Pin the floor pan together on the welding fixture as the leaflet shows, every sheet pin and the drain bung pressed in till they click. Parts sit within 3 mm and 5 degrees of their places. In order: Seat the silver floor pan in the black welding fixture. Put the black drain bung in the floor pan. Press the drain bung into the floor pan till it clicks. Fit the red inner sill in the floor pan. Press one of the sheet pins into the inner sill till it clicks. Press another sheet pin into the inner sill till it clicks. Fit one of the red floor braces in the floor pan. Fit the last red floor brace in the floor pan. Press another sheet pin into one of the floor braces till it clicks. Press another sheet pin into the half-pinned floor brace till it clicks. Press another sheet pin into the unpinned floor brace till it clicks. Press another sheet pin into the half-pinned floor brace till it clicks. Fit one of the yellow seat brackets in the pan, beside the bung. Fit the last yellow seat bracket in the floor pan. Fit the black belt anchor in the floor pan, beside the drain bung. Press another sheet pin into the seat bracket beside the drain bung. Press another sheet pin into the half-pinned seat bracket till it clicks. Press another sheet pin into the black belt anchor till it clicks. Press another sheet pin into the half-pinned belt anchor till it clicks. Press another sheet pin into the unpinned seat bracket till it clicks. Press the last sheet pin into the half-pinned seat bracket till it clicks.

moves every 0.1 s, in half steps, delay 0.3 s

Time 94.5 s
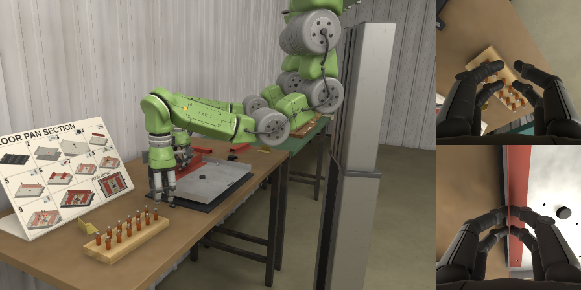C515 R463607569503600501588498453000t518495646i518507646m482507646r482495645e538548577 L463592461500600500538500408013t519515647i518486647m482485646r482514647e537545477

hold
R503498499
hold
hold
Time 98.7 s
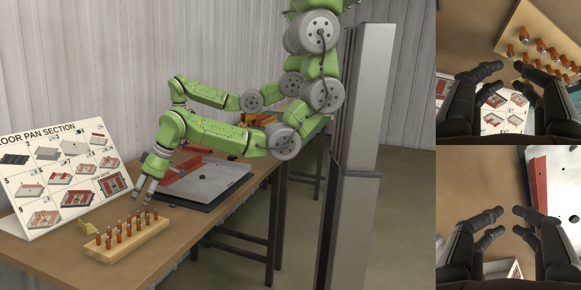C515 R460592596500600500575500434012t518486647i518514646m482514647r482486647e535543586 L445602478458591501499500400014t519515647i518484647m482484646r482515647e547557482

L502506501
R502500501 L502502501
hold
hold
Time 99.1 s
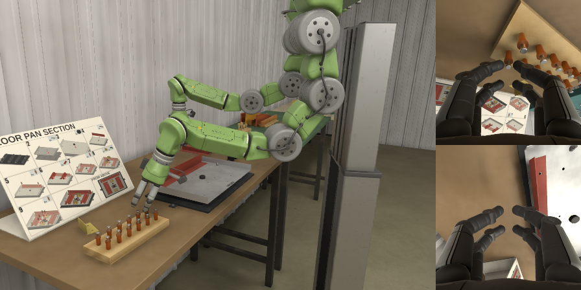C515 R460592596500600500575500434012t518486647i518514646m482514647r482486647e536543586 L445606477458591501499500400012t519514647i518486647m482486646r482515647e548558482

Lt500494500i500505500m500505500r500495500
hold
Lt500494500i500505500m500505500r500494500
Lt500500499i500501499m500505500r500494499
Lm500505500r500494500
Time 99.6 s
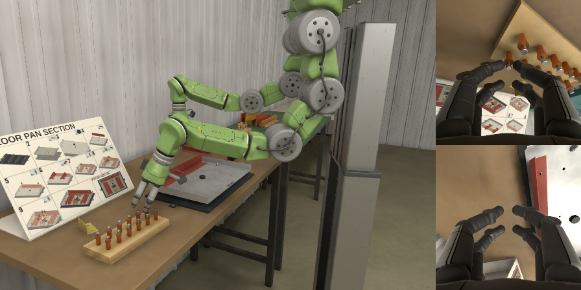C515 R460592596500600500575500434012t518486647i518514646m482514647r482486647e535543586 L445606477458591501499500400010t519513647i518487647m482487647r482514647e548558482

Lt500496498i500504498m500501499r500498499
Lt500492498i500509497m500505497r500494497
hold
hold
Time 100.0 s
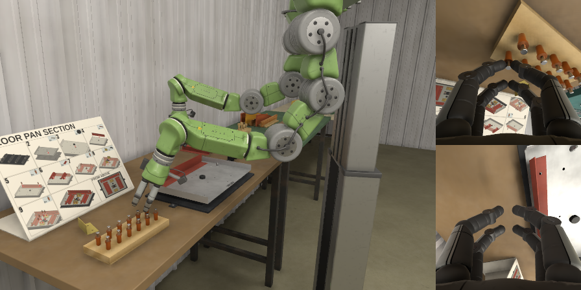C515 R460592596500600500575500434012t518486647i518514646m482514647r482486647e535543586 L445606477458591501499500400006t519511647i518488647m482493647r482507647e548558482

L503500499
Lt500495498i500507498m500503499r500497499
hold
hold
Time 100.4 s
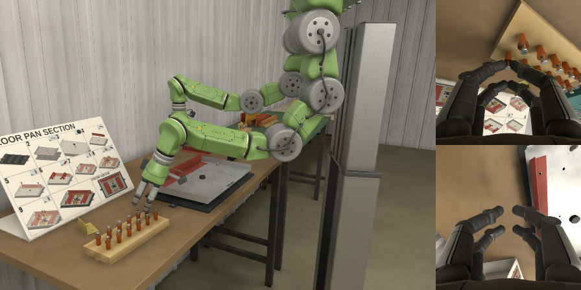C515 R460592596500600500575500434012t518486647i518514646m482514647r482486647e535543586 L445606477458591501499500400004t519509647i518489647m482493646r482506646e548558482

L502490501
L502478501
L502472501
L502470501
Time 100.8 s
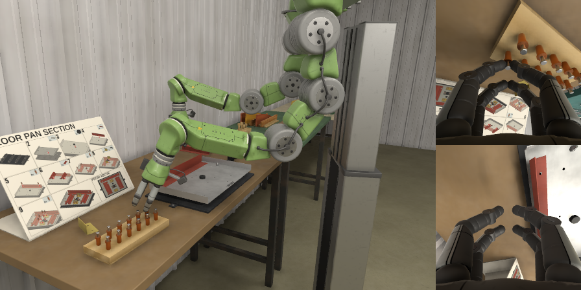C515 R460592596500600500575500434012t518486647i518514646m482514647r482486647e535543586 L445606477458591501499500400004t519509647i518489647m482493646r482506646e548558482

L502456501
L502444510500502500500
L505452546500512500500
L508472583500520500500
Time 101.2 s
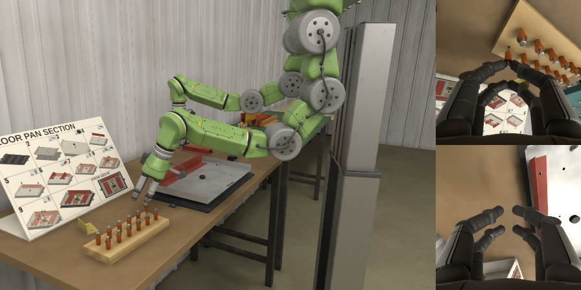C515 R460592596500600500575500434012t518486647i518514646m482514647r482486647e535543586 L445600477458591501499500400004t519509647i518489647m482493646r482506646e547556482

L508486601500524500500
L509494608500524500500
L509498608500526500500i500508497m500504498r500496498
L509500608503526499500t500494498i500509497m500505498r500495498
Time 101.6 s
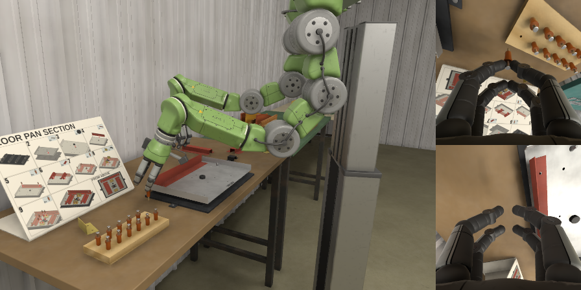C515 R460592596500600500575500434012t518486647i518514646m482514647r482486647e535543586 L445592487458590504491500400004t519509647i518489647m482493646r482506646e547555484

L509500608503526499500
L508500607502526501500
L508506603500524500500i500509496
L508512592500522500500
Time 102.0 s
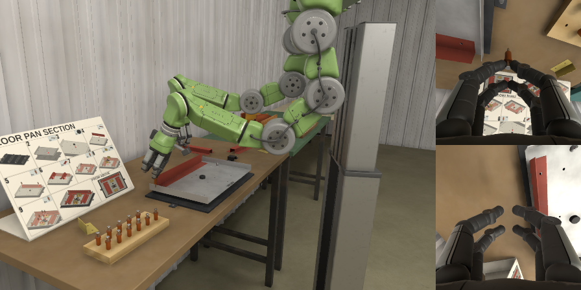C515 R460592596500600500575500434012t518486647i518514646m482514647r482486647e535543586 L447591511459591511473500404004t519509647i518489647m482493646r482506646e545554487

L508530559503514499500
L504542524503506499500
L503530503502502501500
hold
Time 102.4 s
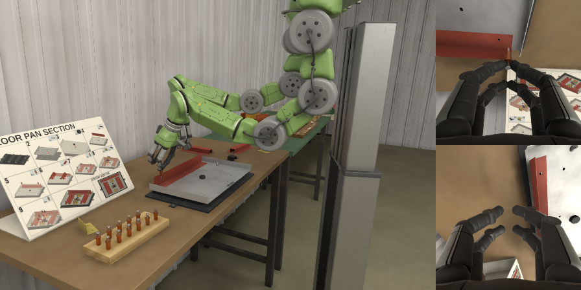C515 R460592596500600500575500434012t518486647i518514646m482514647r482486647e535543586 L448593533462591518456499410003t519509647i518489647m482493646r482506646e541553493

Lt500495497i500507497m500504498r500497498
Lt500495498m500503499
hold
Lr500497499
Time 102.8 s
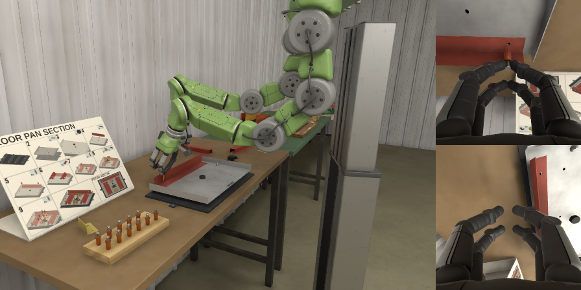C515 R460592596500600500575500434012t518486647i518514646m482514647r482486647e536543586 L448599536463591519454500411003t519509647i518490647m482493646r482506646e542554493

L503502499
L506508496496500500500
L506510496
L503506499
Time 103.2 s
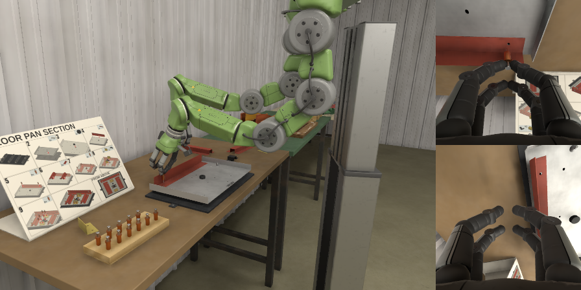C515 R460592596500600500575500434012t518486647i518514646m482514647r482486647e535543586 L448599536462591520454500411003t519509647i518490647m482493646r482506646e542554493

L500504500
L500504500
L500506500
L503508499
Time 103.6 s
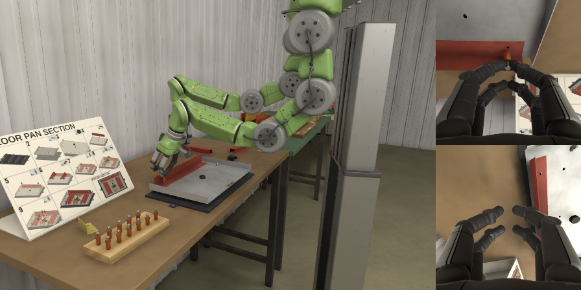C515 R460592596500600500575500434012t518486647i518514646m482514647r482486647e535543586 L449601536462591518454498411003t519509647i518490647m482493646r482506646e542555493

L503506499
L503502499
hold
hold
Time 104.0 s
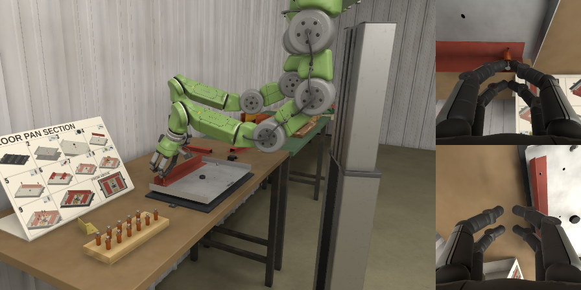C515 R460592596500600500575500434012t518486647i518514646m482514647r482486647e535543586 L448602536463591518454498411003t519509647i518490647m482493646r482506646e542555493

hold
hold
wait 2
L502502496t500492496i500510496m500507497r500493497
L503508497t500491496i500511495m500508496r500492496
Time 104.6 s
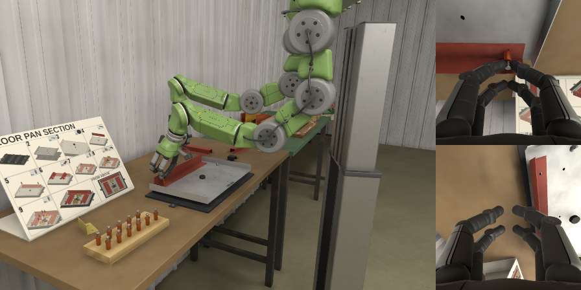C515 R460592596500600500575500434012t518486647i518514646m482514647r482486647e535543586 L448603536462591518454498411003t519509647i518490647m482493646r482506646e542555493

L503512497i500512495m500509496r500491496
L503512497
L504516495t500491496i500513495m500509496r500491496
L504520495t500489495i500515494m500511495r500488495
Lt500488494i500517493m500514493r500486493
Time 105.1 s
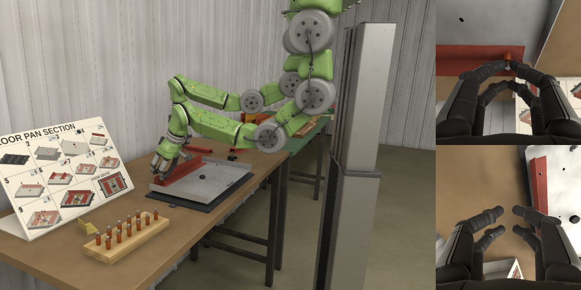C515 R460592596500600500575500434012t518486647i518514646m482514647r482486647e535543586 L449604536462591518454498411002t519508647i518490647m482494646r482506645e542555493

Lt500487493i500519491m500516492r500484492
Lt500485492i500521490m500518490r500482490
Lt500483492i500523489m500520489r500480489
hold
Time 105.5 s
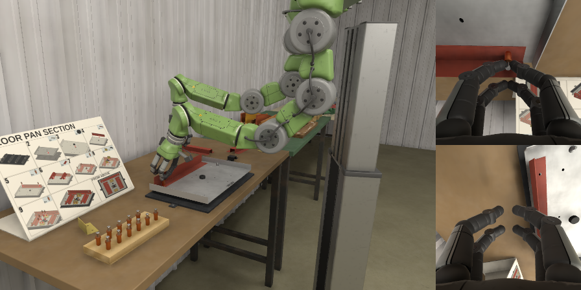C515 R460592596500600500575500434012t518486647i518514646m482514647r482486647e535543586 L449604536462591518454499411002t518508647i518490646m482494645r482505645e542555493

L502508496t500484492r500481489
L501500498
L501496498
L501492498
L501490498
hold
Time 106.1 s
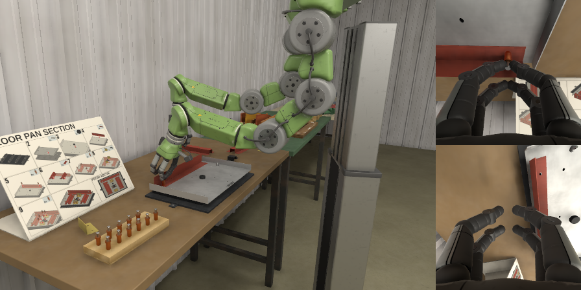C515 R460592596500600500575500434012t518486647i518514646m482514647r482486647e535543586 L449604536463591518454499411002t518508646i518490646m482494645r482505645e542555493

hold
L500494500t500492496i500513494m500510495r500490495
L500498500t499500500i500501500m500501500r500499500
Lt500501500i500499500m500499500r500501500
Lt500502500i500498500m500499500r500501500
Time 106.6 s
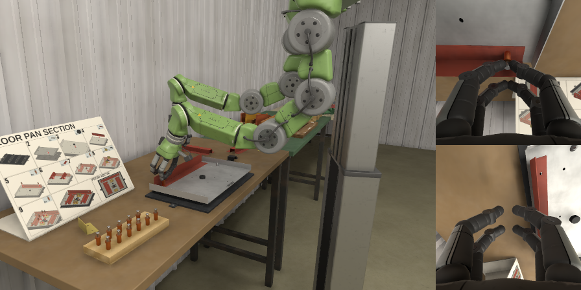C515 R460592596500600500575500434012t518486647i518514646m482514647r482486647e536543586 L449604536463591518454499411002t519507646i518489647m482494645r482505645e542555493

Lt500502499i500498499m500498499r500502499
L503500499t500502499i500498499m500498499r500502499
Lt500504500i500497499m500495500r500505500
Lm500495501r500506501
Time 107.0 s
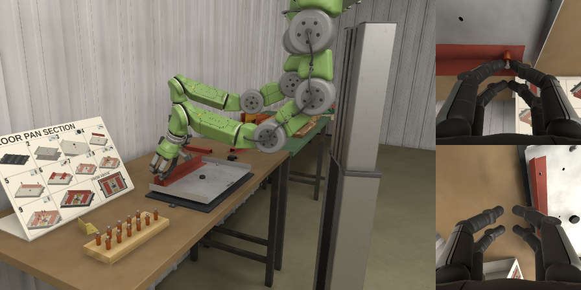C515 R460592596500600500575500434012t518486647i518514646m482514647r482486647e535543586 L448604536462591518454498411007t519510647i518487647m482492646r482507646e542555493

Li500499500
L505500498i500501500m500497501r500503501
Lr500502501
hold
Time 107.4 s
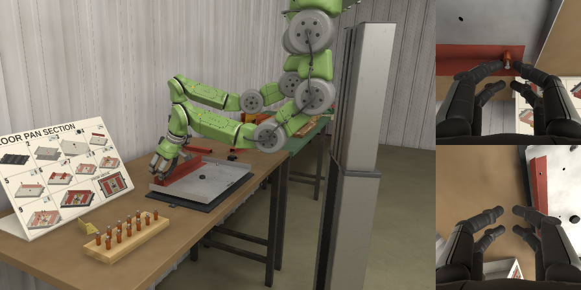C515 R460592596500600500575500434012t518486647i518514646m482514647r482486647e535543586 L448604536462591518454498411014t519514646i518484646m482487646r482512646e542555493

hold
R508476506500502500500 L501486498
R519458516500506500500 L502472492t500502500i500499500m500499500r500502500
R543468540500516500500 L500468476500496500500
R564490561500524500500 L498474457500490500500t500501500r500501500
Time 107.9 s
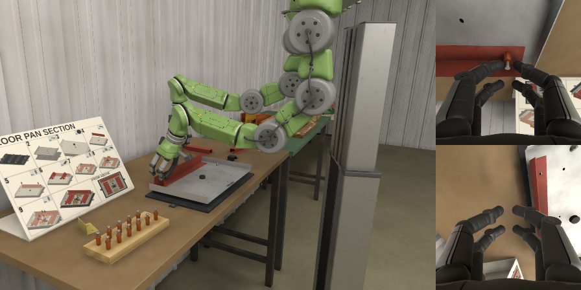C515 R460591596500600500575500434012t518486647i518514646m482514647r482486647e536542587 L449604536463591518454498411013t519514647i518485646m482486646r482514647e542555493

R575502572500528500500 L496484443500488500500
R576506575501528498500 L495494434500486500500
R576508575501528498500 L493498430500486500500
R574506574501528498500 L491502430500486500500e504508486
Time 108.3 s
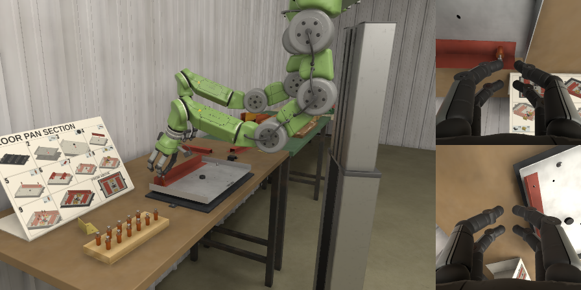C515 R470586606499600500565501424012t518486647i518514646m482514647r482486647e545543589 L448598529462591516458498409015t519516647i518484646m482485646r482516647e543555491

R575506572499530497500e540500508 L493500430500486500500e503508488
R576506573501530498500 L493498430500486500500e503504488
R576506575501528498500 L492498432499486502500e503502488
R576506575501528498500 L494500431500484500500
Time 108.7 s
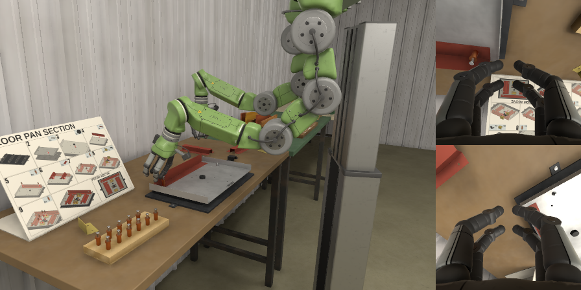C515 R484587621499600500550500414012t518486647i518514646m482514647r482486647e553545591 L447598516460591513466499406015t519515647i518484646m482485646r482515647e545555488

R576506575501528498500 L494498431500484500500
R576506573501528498500 L493498430500486500500
R576506575501530498500 L493500430499486502500
R576506575503530499500 L493500430499486502500
